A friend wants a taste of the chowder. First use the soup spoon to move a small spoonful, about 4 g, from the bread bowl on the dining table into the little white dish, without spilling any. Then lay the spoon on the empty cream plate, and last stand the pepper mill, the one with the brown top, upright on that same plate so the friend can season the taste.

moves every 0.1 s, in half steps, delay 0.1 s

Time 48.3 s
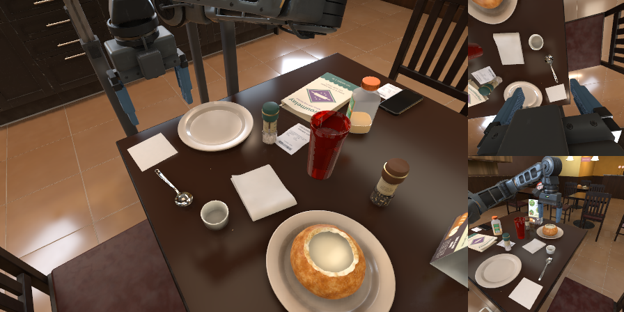C546 R464572349500600501414501450094e539545388

R499498503
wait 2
Re500498500
Re503494501
R498498501e503494501
Re502496499
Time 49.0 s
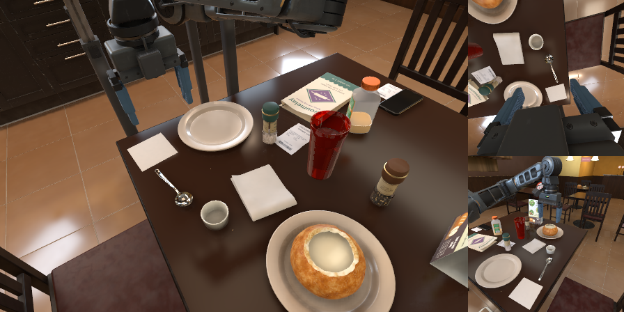C546 R464572349500600501414501450094e539545388

Re502496499
Re503490501
Re503488503
Re503488501
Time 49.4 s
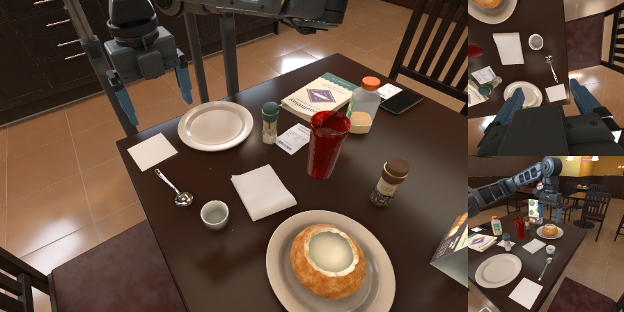C546 R464573349500600501414501450094e539543388

Re503486501
Re503486503
Re503488503
Re503488503
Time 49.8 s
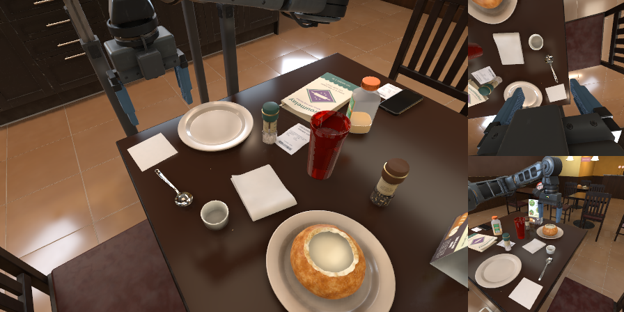C546 R464573349500600501414501449094e540540389

R497496503e503488503
Re501496502
Re498496501
R498496501e502490504
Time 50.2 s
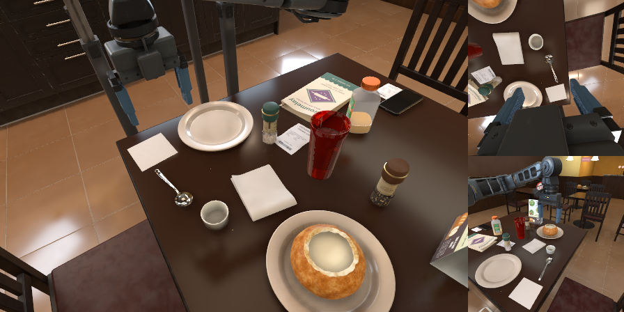C546 R464573349500600501414501449094e541538389

Re502484506
Re502486506
Re502486506
Re502486506
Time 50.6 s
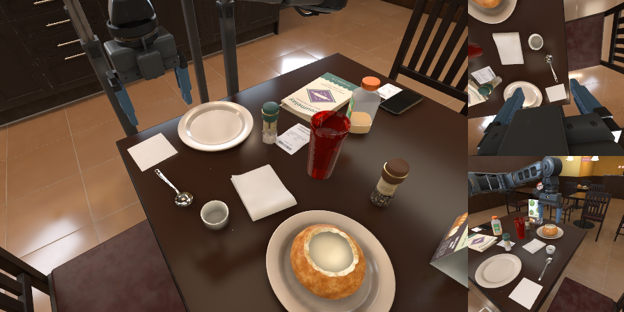C546 R464573349500600501414501450094e541535390

Re502486506
Re500486504
R497496503e500486504
Re500486506
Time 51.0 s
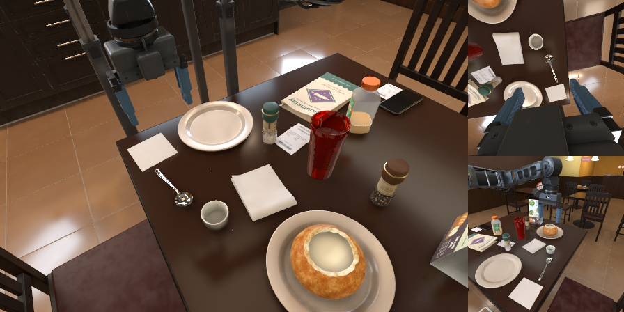C546 R464573349500600501414501449094e541532391

Re500484506
R498496501e500484506
Re500484506
Re500482506
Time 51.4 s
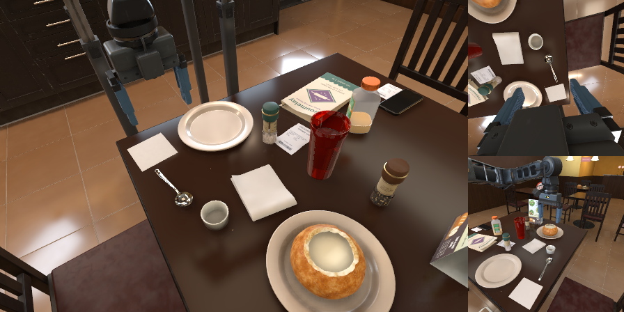C546 R464573349500600501414501449094e541529392

R499496503e500486506
Re500490504
Re500490504
hold
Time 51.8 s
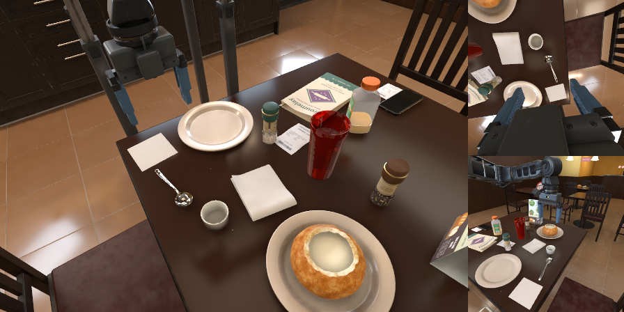C546 R464573349500600501414501449094e541526393

Re499494503
R499496503
hold
hold
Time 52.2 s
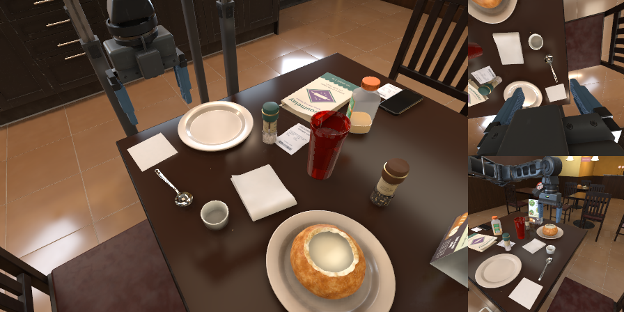C546 R464572349500600501414501449094e541525394

hold
R493506505497500499500
R487522510495498498490
R478546515492494497500
R472566520491492493474
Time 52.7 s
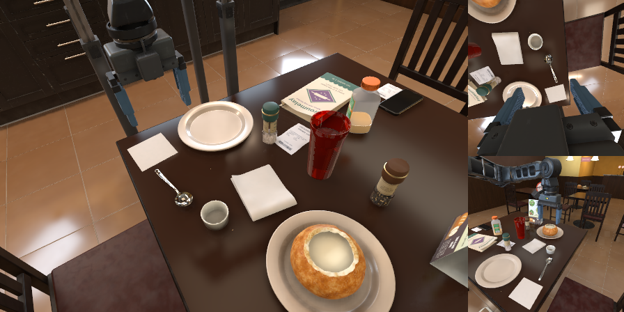C546 R463575350501600499414500449094e540526394

R464582528488492492500e476548495
R459592532485490491465e471552492
R458598534484490492500e465560495
R457598533485490491470e461566494
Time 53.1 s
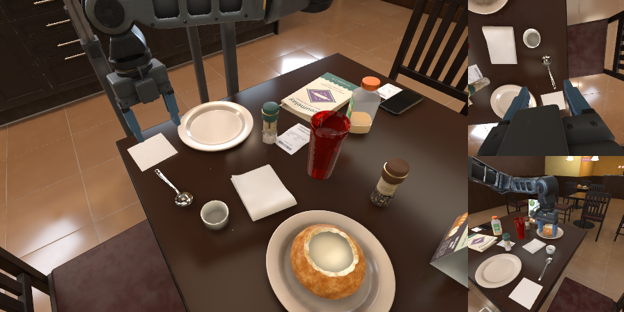C546 R457592355507599491418501443066e536536393

R457596533485490491500e454566493
R460596534485490491484e450566494
R463596532487492490500e452562498
R469590525490492491500e455556501
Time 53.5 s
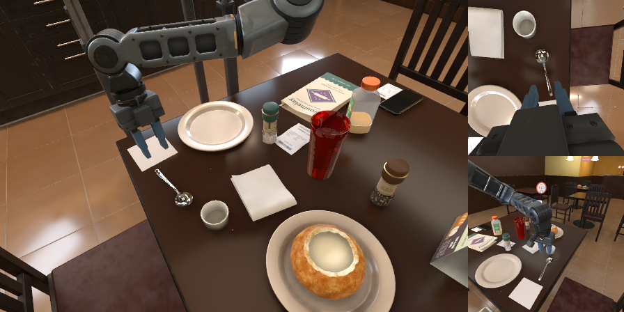C546 R448614361515597482422500437032e527550391

R479576517493494494500e465544505
R487560512495498498500e479530506
R494540507
R497522503500500500500
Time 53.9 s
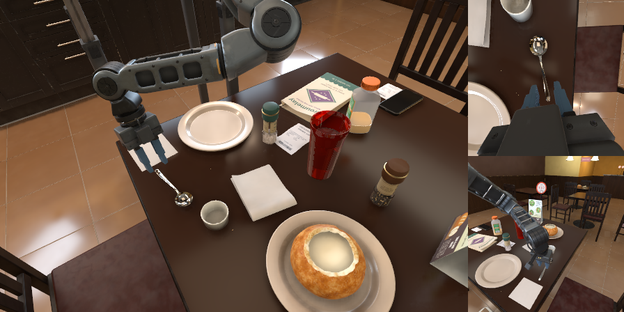C546 R444631365520595477425500434032e519560392

R500506500
R498500501
hold
hold
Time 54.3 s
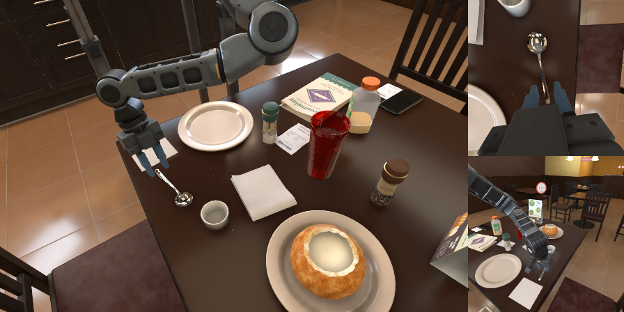C546 R444634365520595477425500434032e518561393

hold
hold
R499494503
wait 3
R504506498
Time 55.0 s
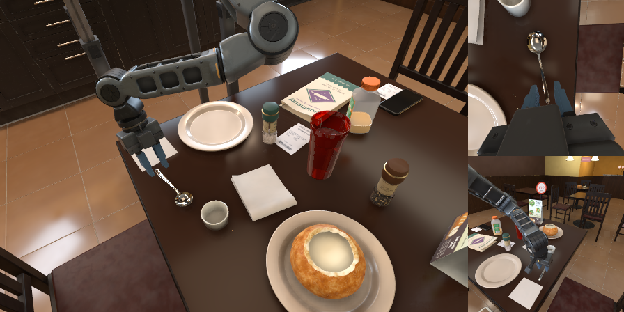C546 R444634365520595477425500434032e518561393

R510516494
R516528491500502500500
R518536491
R512536493e504500505
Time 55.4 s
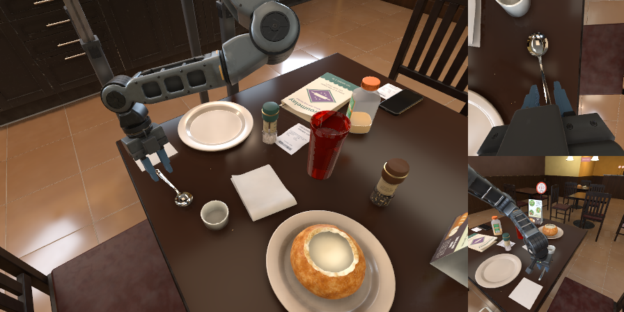C546 R446638364520595477424500435032e519561394

R507528495498502501500
R502516499
R501508502500500500500
R500502500
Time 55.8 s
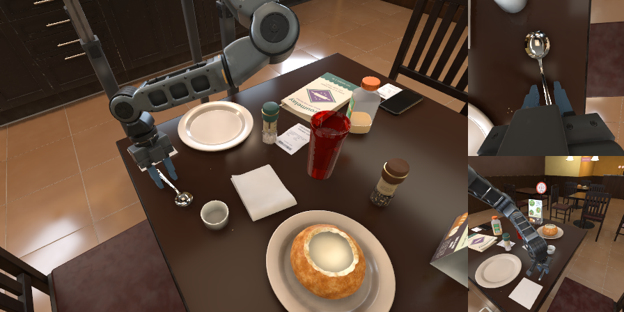C546 R448644363520595476424500436032e519562395

hold
hold
hold
R498496501500500500468
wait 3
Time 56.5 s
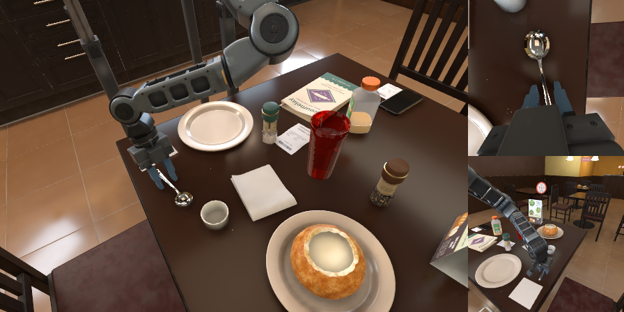C546 R448644362520595476424500435032e519562395

hold
hold
hold
hold
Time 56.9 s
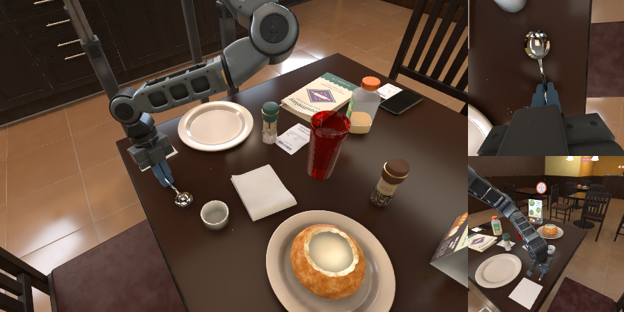C546 R448644362520595476424500435008e519562395

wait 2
R501492502
R503484501
R509468496
R518456491
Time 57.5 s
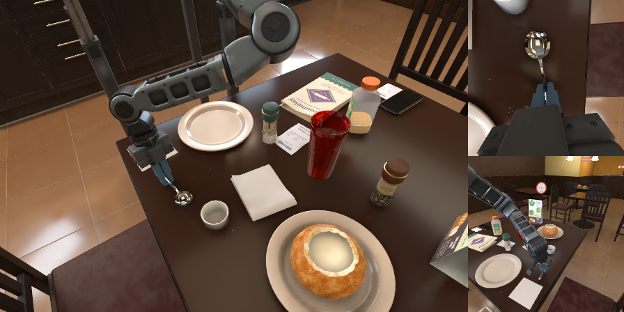C546 R448643362520595477424500435008e520562395

R534446482503500501500e537460500
R551440471503500503500e551446503
R565436463504500505500e558438511
R574436459506500504500e561436518
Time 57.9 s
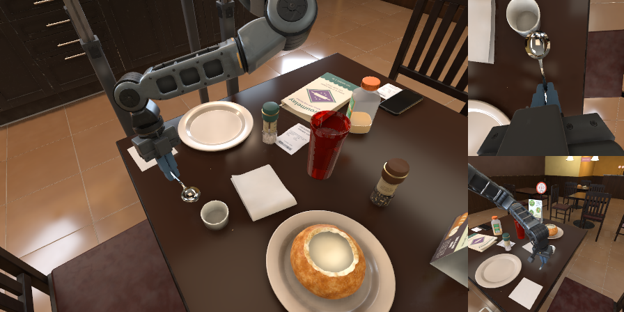C546 R457632358518596478424500435008e527554395

R580444457506500504500e557436522
R583452455506500504500e552438526
R585464455506500504500e545444527
R588474451506500504500e539454527
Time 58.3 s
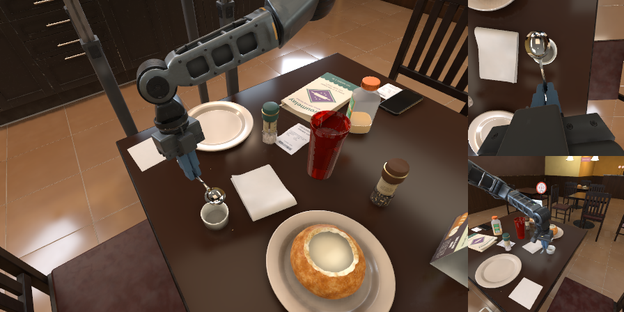C546 R474621348515597483424500435008e539541400

R592482450506500504500e531460524
R594486449504500505500e526464522
R592486450504500505500e520468518
R592484450506500504500e515472511
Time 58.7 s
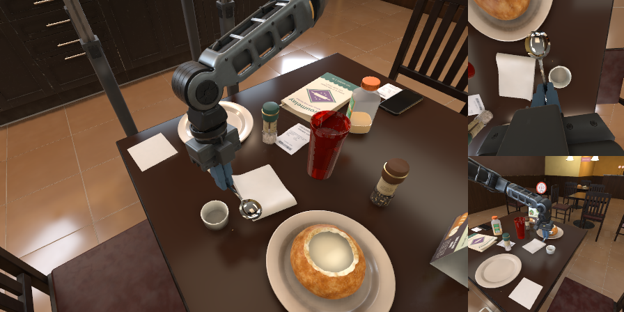C546 R493618338511599487424500435008e546532405

R592480450506500504500e511474506
R592478450506500504500e507478501
R591474452506500504500e505476496
R587474454506500504500
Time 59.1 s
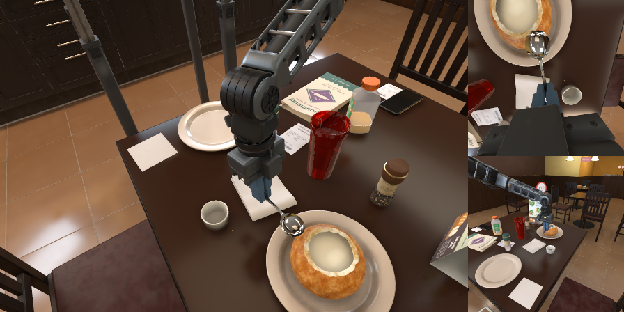C546 R512614327507599492424500435008e548526407

R572478460509500507500
R556484467513500510500
R538492476516500513500
R523498487516500513500
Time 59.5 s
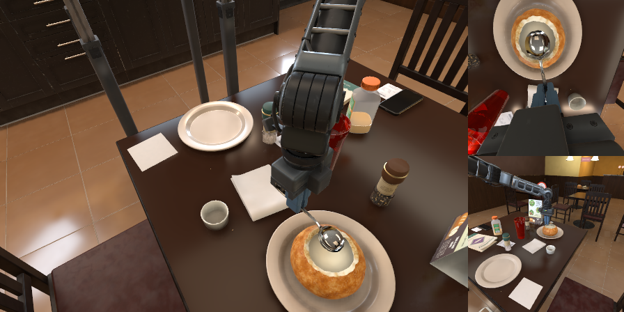C546 R527610319500600499424500435008e547524403

R510502494513500510500
R503502497509500505500
hold
R498496501
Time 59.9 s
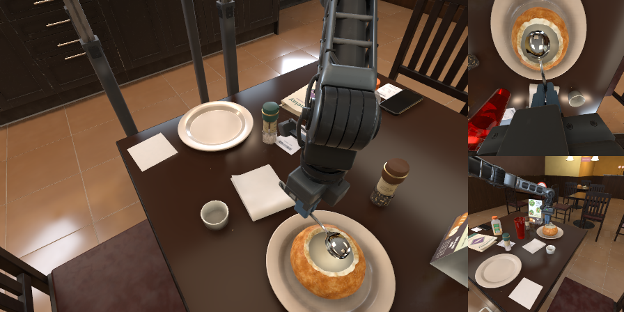C546 R529611317493599508424500435008e544526398

R499496503500500500500
hold
hold
R498502501503500503500
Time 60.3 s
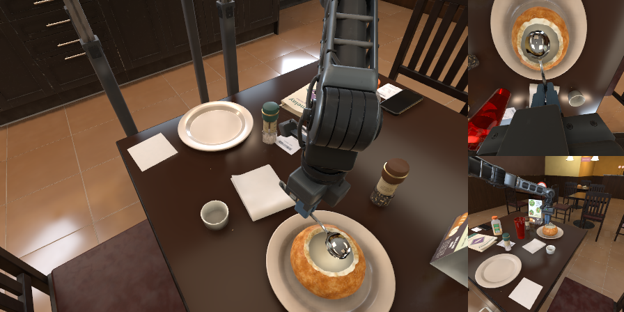C546 R529611317493599508424500435008e543526398

R497508499507500506500
R499518498510500509500
R503526497513500510500
R501530497512500508500
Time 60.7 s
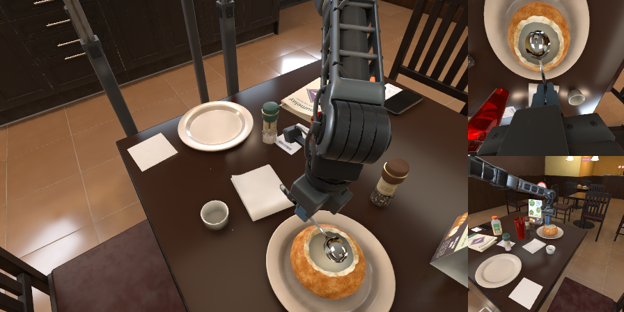C546 R529614317488598513424499435008e541528395

R499530498506500504500e473518472
R502528499e483512485
R502524499500500500500
R500518500
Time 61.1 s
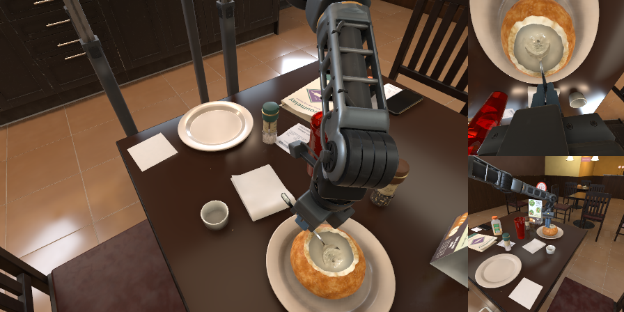C546 R530621316485597518424500435008e535532390

R498510501
R498502501
R498498501497500497500
R497496503484500487500
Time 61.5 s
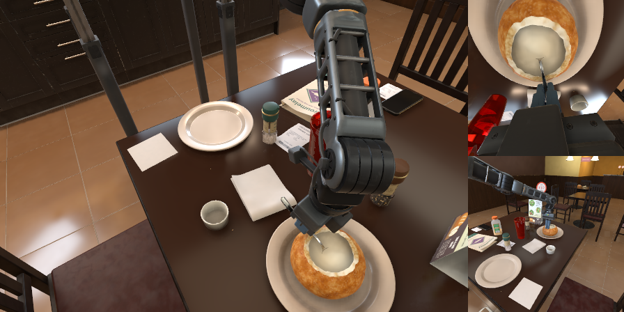C546 R530623315485597517424500435008e534534389

R494494507471500475500
R493494509461500468500
R489494509459500469500e545474553
R489488509463500472500e534476542
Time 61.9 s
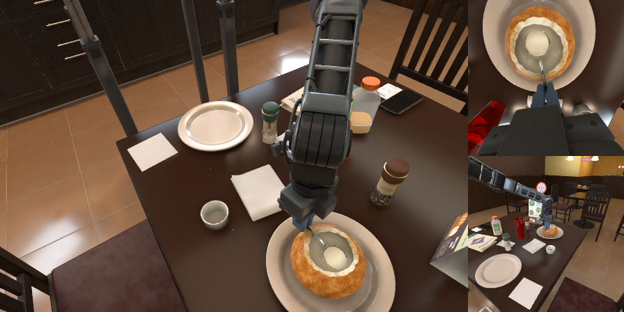C546 R529623317503600496424500435008e542532399

R487484510471500475500
R490486508481500486500
hold
hold
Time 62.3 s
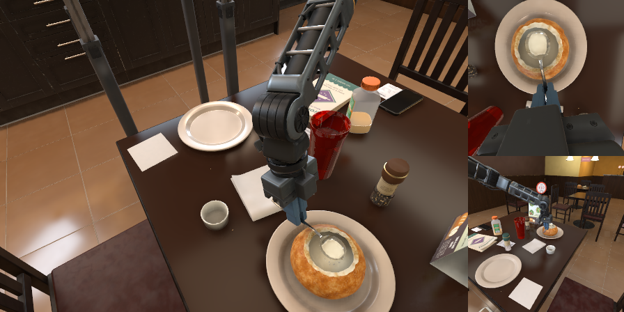C546 R527621319518596479424499435008e548528406

hold
hold
hold
hold
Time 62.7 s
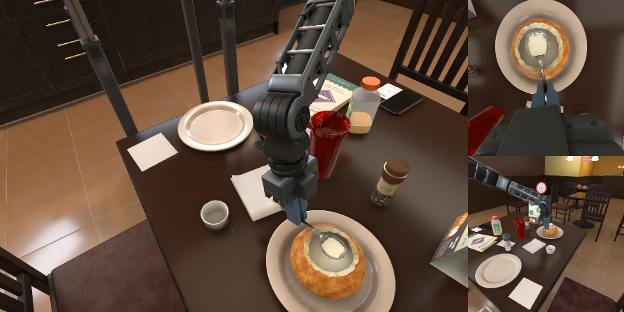C546 R527622319517596479424499435008e548528407

hold
hold
hold
hold
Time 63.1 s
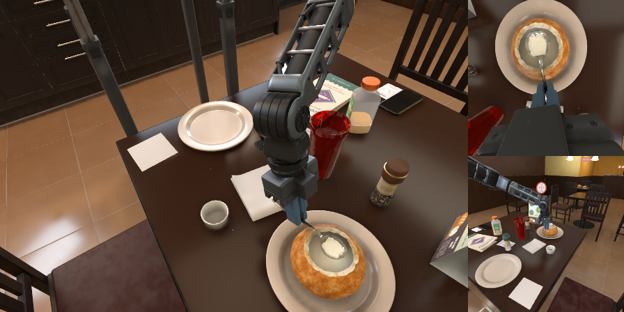C546 R527622319517596479424499435008e548528407

hold
hold
hold
hold
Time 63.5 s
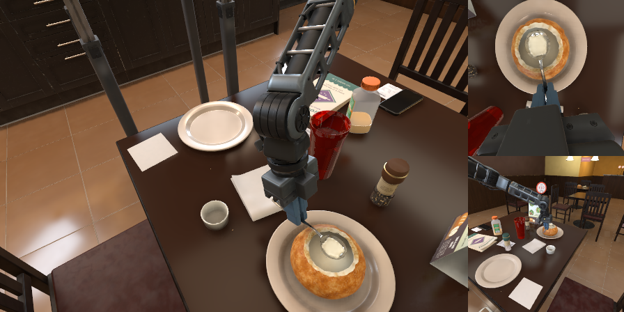C546 R527622319517596479424499435008e548528407

hold
hold
hold
hold
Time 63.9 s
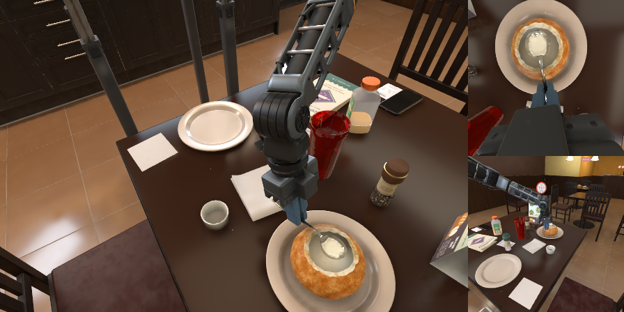C546 R527622319517596479424499435008e548528407

hold
hold
hold
hold
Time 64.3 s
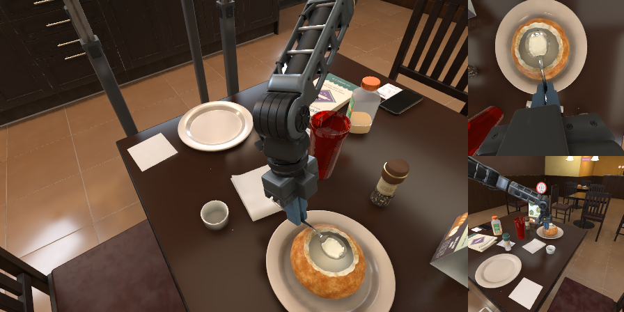C546 R527622319517596479424499435008e548528407

hold
hold
R478506509495500487500
R455512523489500479500
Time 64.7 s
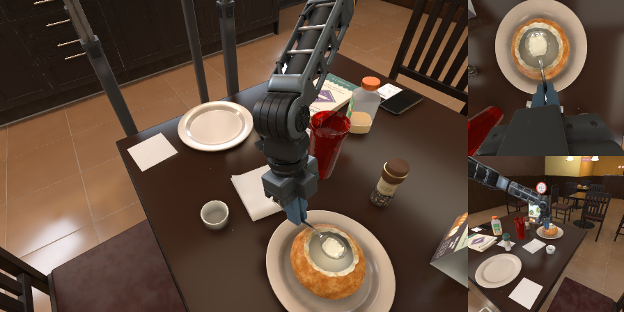C546 R527622319518596479424500435008e548528407

R409504546493500488500e491518495
R374490566502500506500e495512498
R337482583509500518500e491518495
R322480594512500523500e483530490
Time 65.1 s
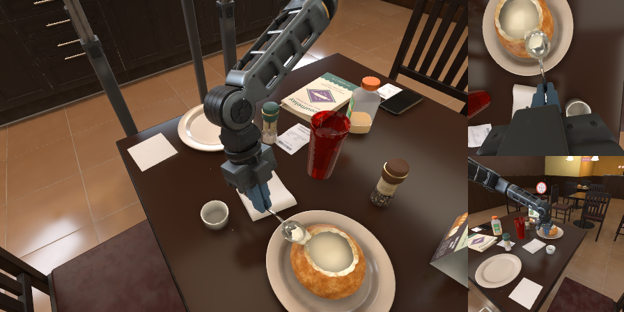C546 R506623329522595476424502435008e547531406

R330480591512500523500e476536484
R351484580509500518500e469538476
R390498558502500499500
R433510536493500483500
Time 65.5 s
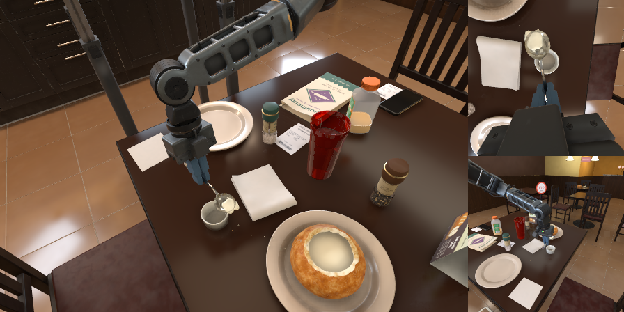C546 R474620346510598483424496435008e542538403

R468510517492500486500
R488502507
hold
hold
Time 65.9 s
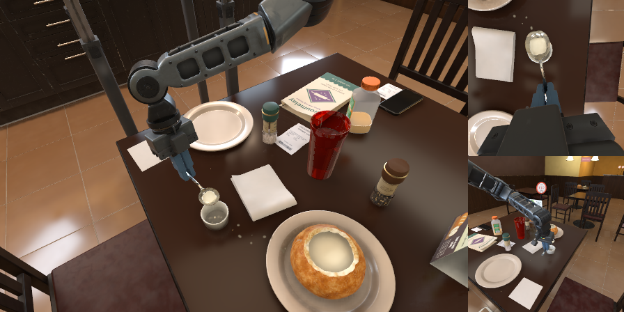C546 R468622349517596479424499435008e536543398

R501496502499500498500
hold
hold
R498498501
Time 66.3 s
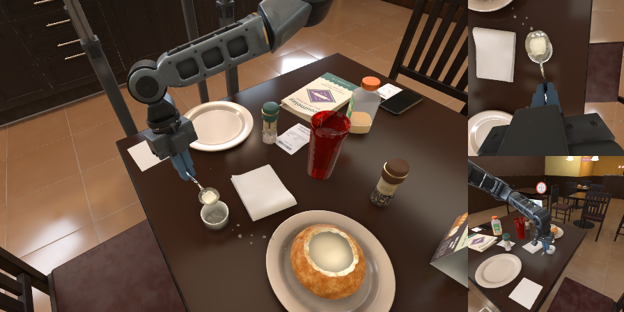C546 R468622349518596479424500435008e536543398

hold
hold
hold
R499502503503500503500
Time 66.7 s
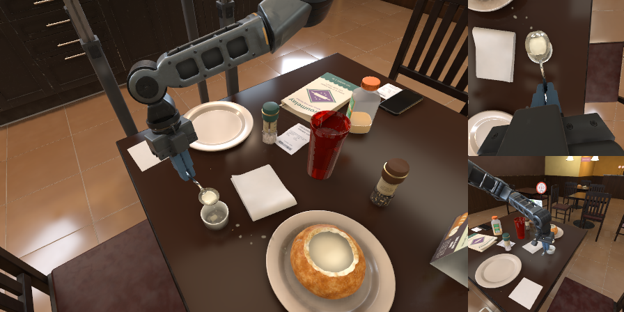C546 R468622349518596479424500435008e536543397

R499508503507500506500
R501512502513500510500
R501514502519500516500e507496508
R503506501525500520500
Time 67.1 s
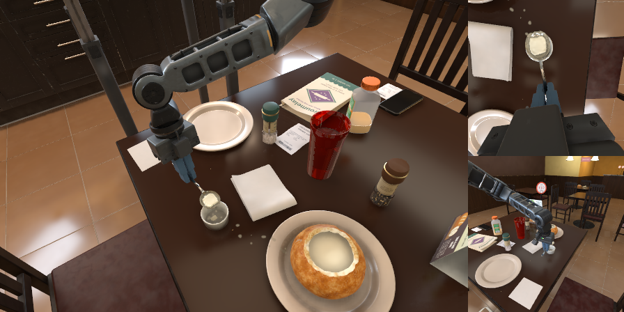C546 R468624350512598486424500435008e537543399

R503494501526502522500
R504484498526502522500
R505478496529500523500
R504474494529500523500
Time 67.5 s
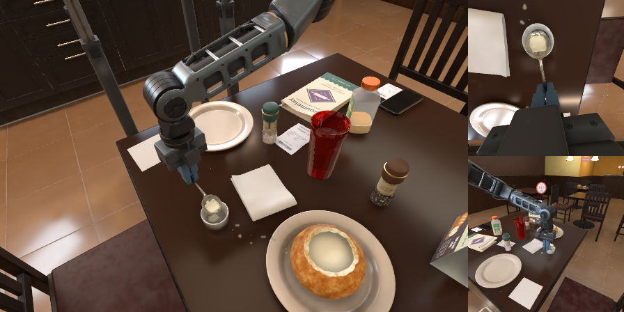C546 R469623349496600505423500436008e538542400

R506476493529500523500
R506478493527500524500e497498493
R508478493529500523500
R510478492529500523500
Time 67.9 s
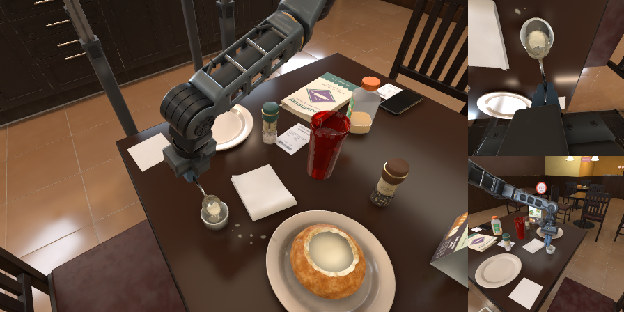C546 R470619347479595525424500435008e538541399

R509480490529500523500
R509482490527500524500
R507484491524500521500
R508488493516500513500
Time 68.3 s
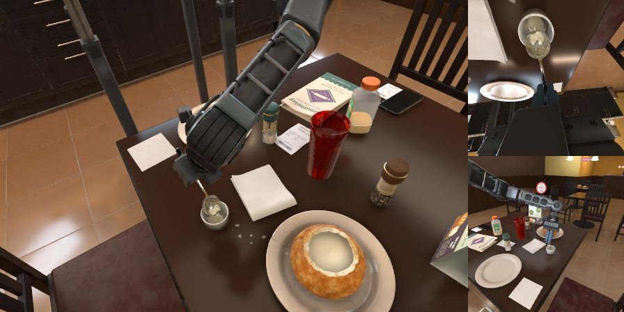C546 R472615345464583543424500435008e535543397

R503494497509500507500
R502496499505500502500
hold
R499496503500500500500
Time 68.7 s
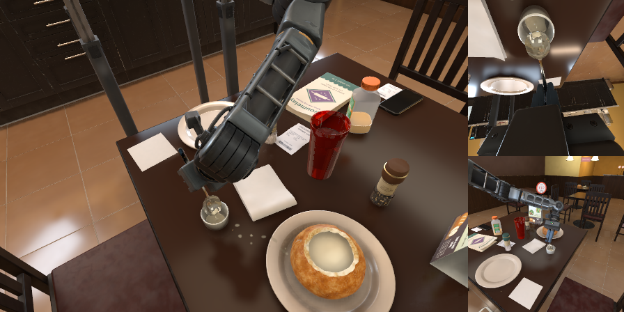C546 R473614344459578548424500435008e533545395

hold
hold
R498498501
R497500503497500497500
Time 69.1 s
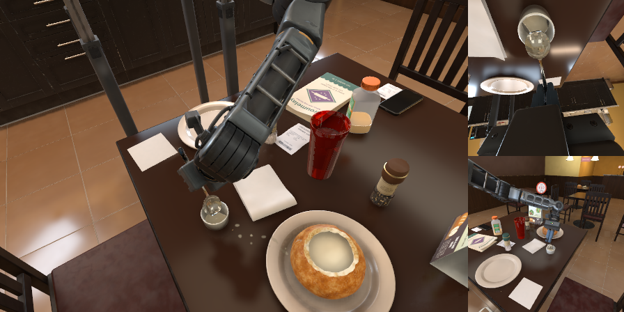C546 R473614344459578548424500435008e533545395

R495500504491500493500
R492502507483500485500e517484510
R491506510477500481500e521480513
R490510513474500478500
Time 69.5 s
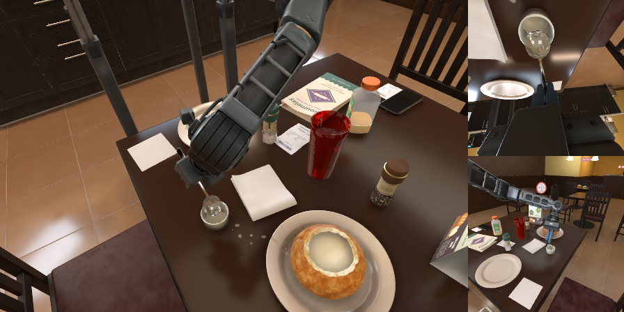C546 R472615345465584541424500435008e535544396

R489512511471500477500
R489514511471500475500
R490512508471500477500
R492514507471500477500e507488501
